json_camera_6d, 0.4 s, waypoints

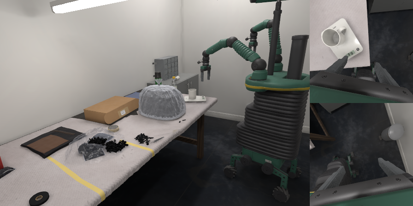R 1064 -524 2208, 6 95 32, 72 -26 65, 110. L 524 -245 2087, 6 94 33, 79 -24 56, 88. Base. Camera 1424, -6 -94 -32
{"right": {"position": [1.064, -0.524, 2.208], "rotation": [-0.695, -0.188, 0.694, 0.716, -0.264, 0.646], "gripper": 0.110}, "left": {"position": [0.524, -0.245, 2.087], "rotation": [-0.606, -0.225, 0.763, 0.794, -0.242, 0.558], "gripper": 0.088}, "base": [0.000, 0.000, 0.000]}

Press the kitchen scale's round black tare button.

{"right": {"position": [1.064, -0.524, 2.208], "rotation": [-0.695, -0.188, 0.694, 0.716, -0.265, 0.645], "gripper": 0.110}, "left": {"position": [0.525, -0.246, 2.087], "rotation": [-0.605, -0.220, 0.765, 0.794, -0.240, 0.559], "gripper": 0.110}, "base": [0.000, 0.000, 0.000]}
